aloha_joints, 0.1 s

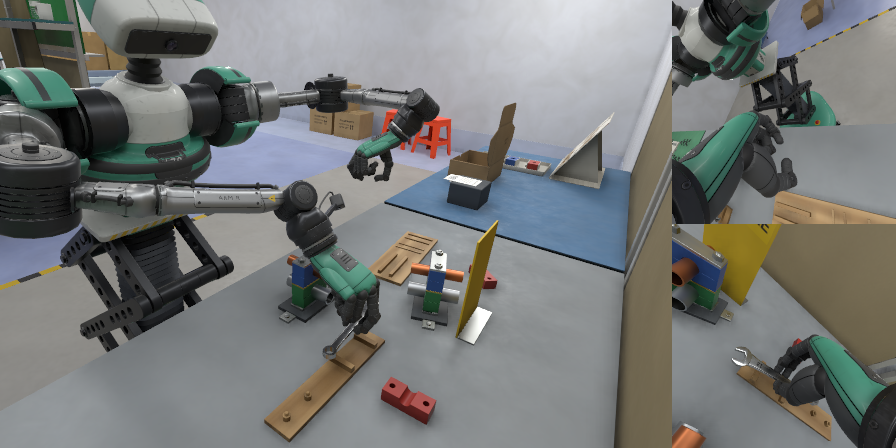R joints 100 24 -98 89 49 -65 72, 629 -13 66, 6 0 -100, 100 7 5, 9, tips 15 35 124, 24 58 125, 6 58 125, -10 43 56, -22 42 51. L joints 118 68 -102 88 128 -112 -119, 430 347 173, 0 0 -100, 83 56 0, 13, tips 17 -27 107, 17 -67 108, 7 -44 74, -10 -40 66, -22 -39 60. Torso joints 172. Base. Camera 889 -473 483, -51 76 -42, 81 58 6
[2.053, 1.179, -1.775, 1.544, 2.228, -1.962, -2.071, 0.14, 0.017, -0.027, 0.107, 0.017, -0.067, 0.108, 0.007, -0.044, 0.074, -0.010, -0.040, 0.066, -0.022, -0.039, 0.060, 1.747, 0.427, -1.705, 1.551, 0.861, -1.132, 1.258, 0.09, 0.015, 0.035, 0.124, 0.024, 0.058, 0.125, 0.006, 0.058, 0.125, -0.010, 0.043, 0.056, -0.022, 0.042, 0.051, 0.172, 0.000, 0.000, 0.000]

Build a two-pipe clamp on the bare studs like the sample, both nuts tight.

[2.053, 1.179, -1.776, 1.543, 2.228, -1.962, -2.072, 0.13, 0.018, -0.028, 0.107, 0.018, -0.067, 0.108, 0.007, -0.044, 0.074, -0.010, -0.040, 0.066, -0.021, -0.039, 0.060, 1.787, 0.458, -1.679, 1.561, 1.050, -0.975, 0.872, 0.00, 0.017, 0.050, 0.119, 0.022, 0.051, 0.122, 0.006, 0.051, 0.122, -0.011, 0.043, 0.055, -0.022, 0.042, 0.051, 0.172, 0.000, 0.000, 0.000]
